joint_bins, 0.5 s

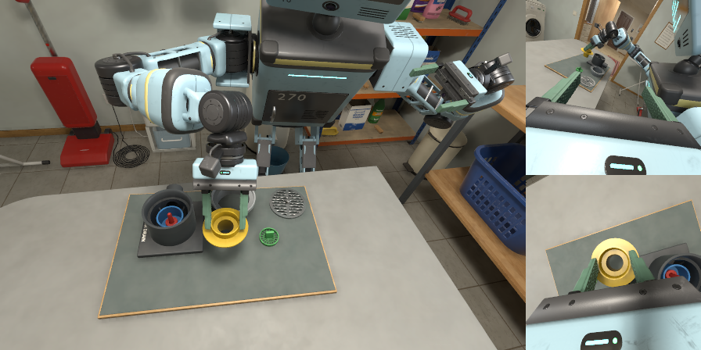R joints 125 48 -82 105 -109 84 56, 607 -245 143, 50 0 -86, -1 -100 0, 54. L joints 24 55 44 141 -44 63 -12, 311 242 279, 27 -96 -7, -93 -28 26, 110. Torso joints 367. Base. Camera 893 -223 590, -67 9 -73, 5 100 8

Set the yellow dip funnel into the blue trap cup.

133 169 140 148 139 139 118 104 128 128 128 127 128 128 128 255 128 128 128 128
